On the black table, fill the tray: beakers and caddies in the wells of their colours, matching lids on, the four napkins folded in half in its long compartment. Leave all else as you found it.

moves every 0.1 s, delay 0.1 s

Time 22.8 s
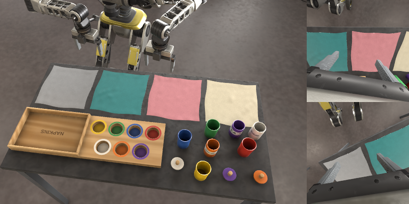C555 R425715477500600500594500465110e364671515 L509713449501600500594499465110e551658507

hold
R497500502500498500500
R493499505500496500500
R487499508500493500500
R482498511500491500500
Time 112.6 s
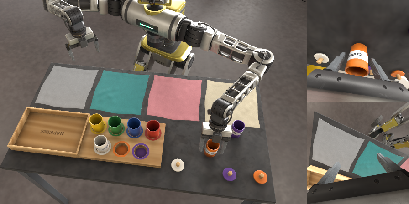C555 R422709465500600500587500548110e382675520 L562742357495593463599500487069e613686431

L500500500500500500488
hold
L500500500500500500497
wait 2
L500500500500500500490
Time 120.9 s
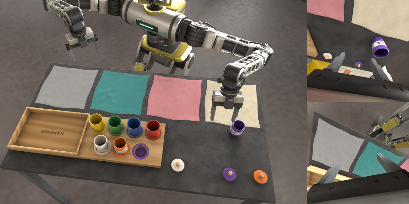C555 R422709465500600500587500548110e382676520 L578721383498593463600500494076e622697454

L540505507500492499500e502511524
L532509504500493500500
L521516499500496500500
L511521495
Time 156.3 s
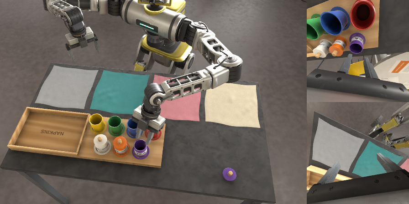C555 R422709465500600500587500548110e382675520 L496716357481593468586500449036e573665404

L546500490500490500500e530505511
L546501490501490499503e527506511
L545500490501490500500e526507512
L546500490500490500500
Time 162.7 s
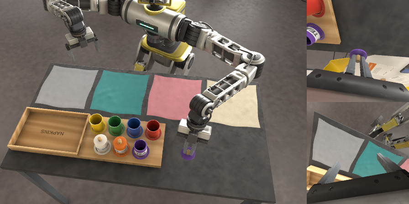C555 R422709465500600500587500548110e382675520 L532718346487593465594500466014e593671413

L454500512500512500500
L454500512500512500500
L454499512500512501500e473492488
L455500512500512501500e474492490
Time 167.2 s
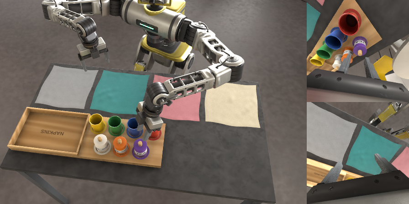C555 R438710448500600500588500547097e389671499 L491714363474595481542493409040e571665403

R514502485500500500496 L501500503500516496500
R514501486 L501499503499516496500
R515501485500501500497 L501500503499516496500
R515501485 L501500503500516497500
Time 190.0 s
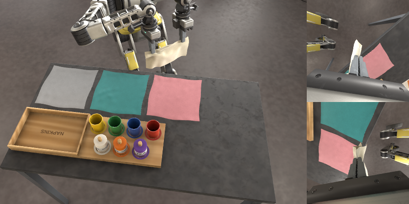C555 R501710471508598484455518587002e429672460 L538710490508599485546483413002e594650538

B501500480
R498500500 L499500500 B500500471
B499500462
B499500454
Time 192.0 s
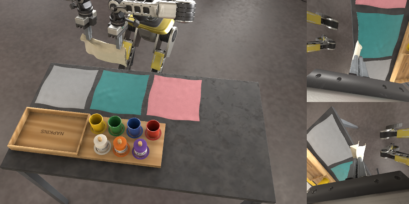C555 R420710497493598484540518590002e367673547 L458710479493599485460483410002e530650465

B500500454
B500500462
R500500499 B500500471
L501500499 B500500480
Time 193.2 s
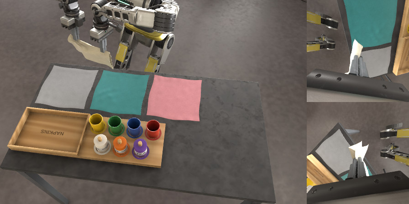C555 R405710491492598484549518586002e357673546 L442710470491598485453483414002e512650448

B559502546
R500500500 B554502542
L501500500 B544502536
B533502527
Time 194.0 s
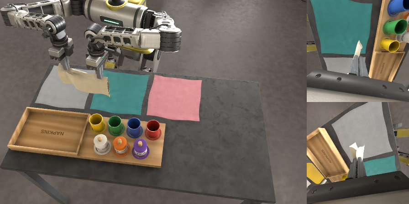C555 R403710446495599484531517593002e345673491 L443710432495599484470483406002e516650425

hold
hold
hold
R500500500 L500500500
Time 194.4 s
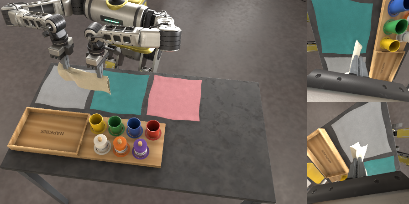C555 R403710447495598483532518593002e345673492 L443710433495599484470483406002e516650426

hold
hold
hold
hold
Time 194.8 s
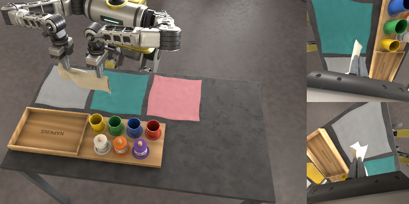C555 R403710446495598483532518593002e345673492 L443710433495599484470483406002e516650426

hold
hold
hold
hold
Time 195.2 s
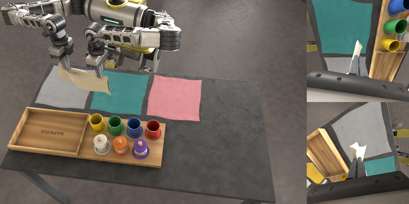C555 R403710446495598483532518593002e345673492 L443710433495599484470483406002e516650426

hold
hold
hold
hold
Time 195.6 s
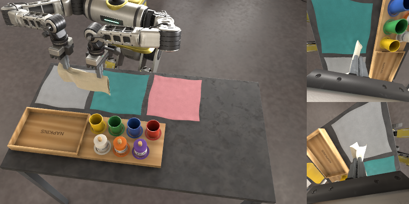C555 R403710446495598483532518593002e345673492 L443710433495599484470483406002e516650426

R495500496499499500500 L496500497499499500500
R490499490498498501500 L491499493497499501500
R484499485496498501500 L486499489496498501500
R481499482495497501500 L483499486495497501500
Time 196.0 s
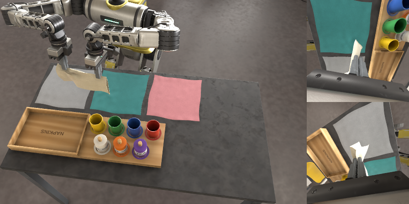C555 R401710445495598482530519593002e345673492 L441710432494598482471481406002e514649426

R477499478494496501500 L479498483494496501500
R474498475494496502500 L476498480494496501500
R473498473493496502500 L474498479493496502500
R473498472493496502500 L475499479493496502500e477497504
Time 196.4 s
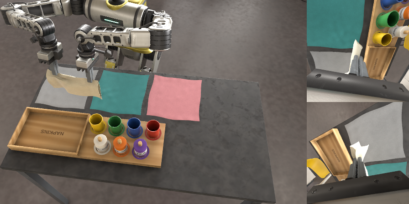C555 R391710435494596474525527593002e342675496 L432709425494596474476473407002e506649426

R474498472493496502500 L476499478492496502500
R476499470493496502500 L478498476492496502500
R480499469492496502500 L481499474493496502500
R483499469492497502500e502502496 L483500472493497502500
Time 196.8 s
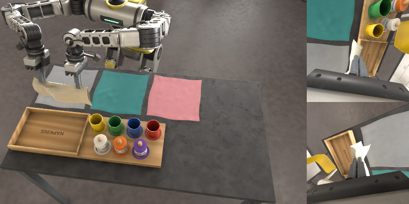C555 R380709423494593464518536591002e341677498 L421709415493593464482463409002e496649428

R486500468493498502500e504500493 L486501471492498501500
R489501467493499502500e505501491 L489501469492499501500
R491501467493500501500 L492501467493500501500
R493501467493500501500 L494501467493500501500
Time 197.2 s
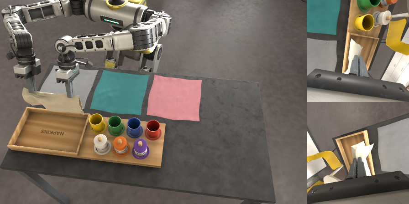C555 R373709408493588453514547587002e343679494 L414709401493588453486452413002e490652428

R494502467493499501500 L495502467493499501500
R495502467493499501500 L495502467493499501500e493505500
R495502466493500501500 L495502467493499501500e492505501
R495501466492500501500 L495501466493500501500
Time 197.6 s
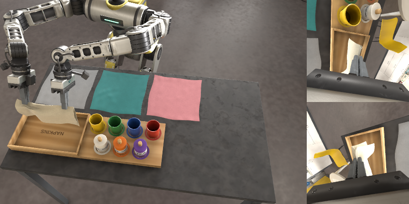C555 R370710395493584446512554583002e346680489 L412710389492584446487445417002e487654427

R495501466492500501500 L495501466493500501500
R495501467493500501500 L495501467493499501500
R495502467493500501500 L495502468493499501500
R495501468493500501500 L495502468493500501500
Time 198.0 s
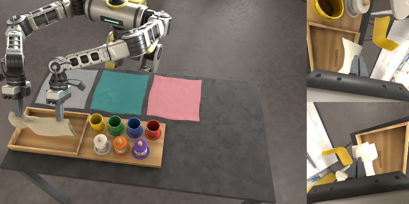C555 R367711379491577437511564576002e353683480 L409710373491577437489436424002e482660427

R496500472494500501500 L496502472494500501500
R497500476495500501500 L497501477495499501500
R498501483496500501500 L498500483496499500500
R498501489 L499500488497500500500
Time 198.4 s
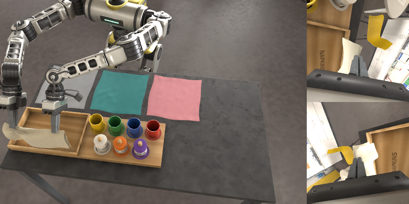C555 R366711368491572432510569572002e358684476 L407711363491572432491431428002e479664427

R499500494499500500500 L499500494
hold
hold
hold
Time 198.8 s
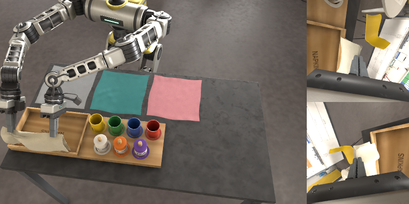C555 R365711365491571430509570570002e360684474 L407711360490571430491429430002e478665427

hold
hold
hold
hold
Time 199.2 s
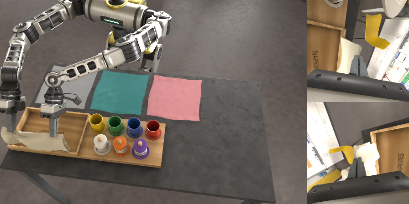C555 R365711365491571430509570570002e360684474 L407711360490571430491429430002e478665427

hold
R500506501e497500502 L501506501e500499500
R500513502499500500500e495503504 L501513502e499501499
R500517504 L501518504
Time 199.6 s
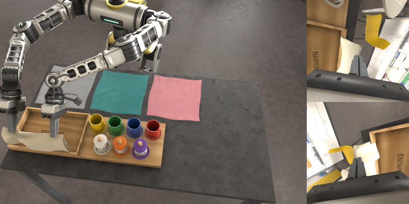C555 R365713366491571430509571570002e359684474 L407713360490571430491429430002e478665427

R500519506 L501519506
R501517509 L502517509
R501515512 L502515512
R502513515 L502513515
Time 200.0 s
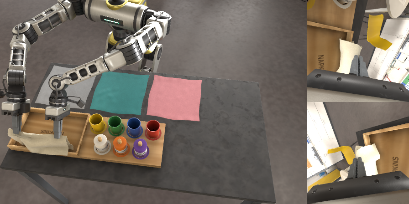C555 R366721369491570429509571570002e355688478 L408721364490570430491429430002e479667426

R502512517 L503512516
R501511517 L503511516
R501512516 L502511517e500496501
R501514515 L502512516
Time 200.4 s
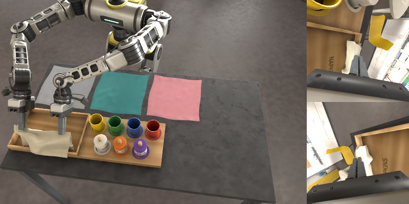C555 R367726377491570430509571570002e350691484 L409726371490570430491429430002e481666426

R501513515 L502513516
R502513515 L502514515
R502514515 L502514515
R501514515 L502514515
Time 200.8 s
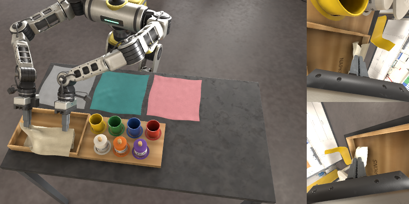C555 R368732383491570430509571570002e346694489 L409732378490570430491429430002e481666426

R501514514 L502514515
R501512512 L502512513
R501511512 L502511512
R501510511 L502510510
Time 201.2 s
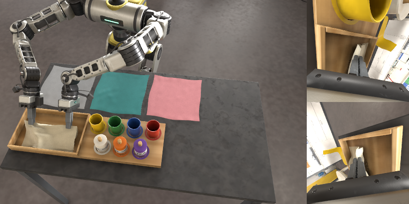C555 R368738389491570430509571570002e344697494 L410737383490570430491429430002e480667425

R501510510 L501509510
R501509509 L501509510
R501509509 L501509510
R501508509e497500506 L502508508
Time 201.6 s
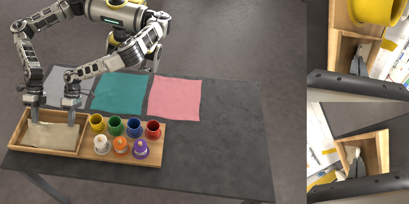C555 R369741393491570430509571570002e343698496 L411741387490570430491429430002e480668425

R501507507 L502507507
R500503504 L501504504
hold
hold
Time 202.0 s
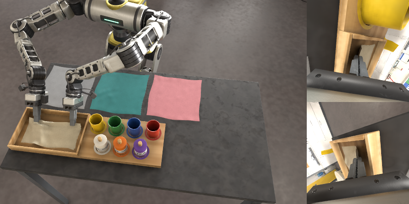C555 R369743395491570430509571570002e342699498 L411743390490570430491429430002e479669425

hold
R499498498500500500516 L500497499501499499516
R499496497 L500496497
L499497498
hold
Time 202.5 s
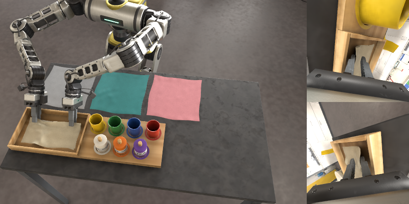C555 R369743395491571430509571570018e342698498 L411742389492571430491430429018e479669425

hold
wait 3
L500500501
hold
hold
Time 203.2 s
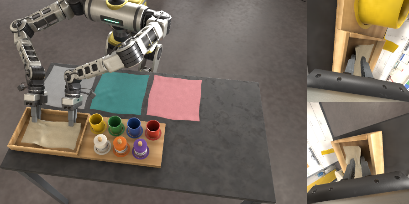C555 R369742394491570430509571570018e342698498 L411742389492571430491430429018e479669426

hold
R501496504 L501497503
R501493507 L501493506e500490503
R501490508 L501490508499500501500e501491502
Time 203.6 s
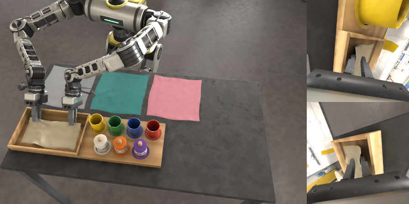C555 R369741396491570430509571570018e342698498 L411741390491571430491430429018e479669426

R501490508 L501491508e502493501
R501490508 L502491508e502493501
R502491509501500500500 L502491508e502491502
R503490509502500500500 L502490508502501500500
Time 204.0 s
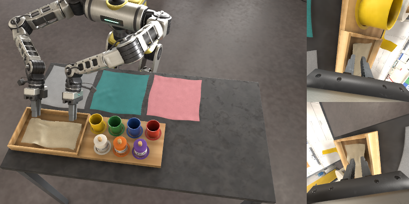C555 R370737399491571430509571570018e340696501 L412737394491570430491429430018e480665426

R503490509504500500505 L503490508504501499505
R505489511506501499500 L504488510506501499500
R506487514508502498504 L506486512508501499508
R508484516510502498500 L508484513510501499500
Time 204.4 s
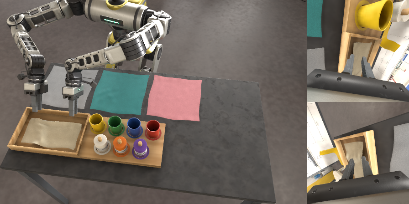C555 R372733404491575435511566575027e339693501 L413732398490575435489434425028e483661426

R509483517511501499505 L509483514511502498504
R510483517512501499500 L509483514511502498500
R509483517512502498504 L509483515511502498504
R509483517512502498500 L509484515511502498500
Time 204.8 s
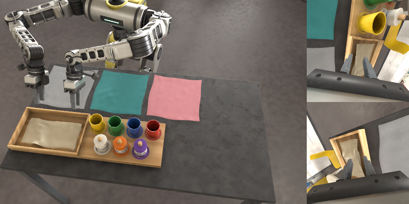C555 R376725411492585448514552584036e340688499 L417725404491585448486447416036e490657425

R509484516511502498503 L508484514511502498503
R508486514509502499500 L507486512510501498500
R506488512508501499500 L506488509508501499500
R504491509506501499500 L504492507506501499500
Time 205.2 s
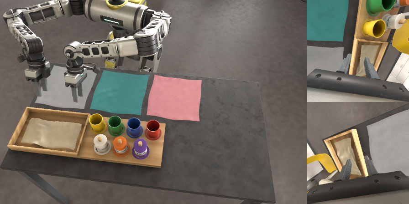C555 R380718418493593463518538591039e342682496 L421718410492593463482462409039e496654425

R503494505504501499500 L503495505504500499500
R502497502e501494499 L502497502
R501499501501500500500 Le500496502
L500500500
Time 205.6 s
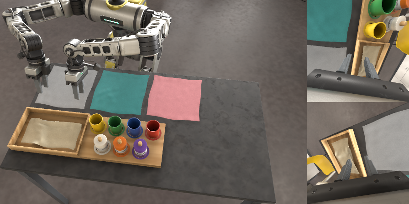C555 R381716420493594467519534592039e342680495 L422716411493594466482466408039e497654425

hold
hold
hold
R498504506502500500503 L498503507502500500503
R495508514504499499506 L496507515504500500507
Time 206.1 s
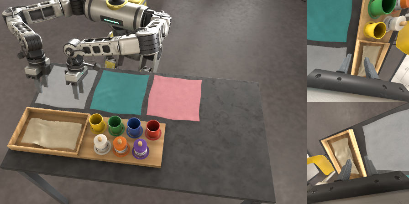C555 R381716420493594467519534592039e342680495 L422716411493594466482465408039e497653425

R493512522506499499500 L494512524507499499500
R492514528508499499505 L492515531509499498504
R490518534510499498500 L490518537510499498500
R488521539512498498505 L489520541512498498505e481510501
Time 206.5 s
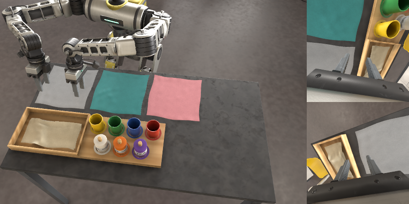C555 R378721429495597475518526595050e340682500 L420721421495597475482475405050e493656425

R488522540513498498500 L489522544513498498500
R488522539512498498503 L489521542512498498503
R490522532510499498500 L491521535510499499500
R493522524508499499500 L493522526508499499500
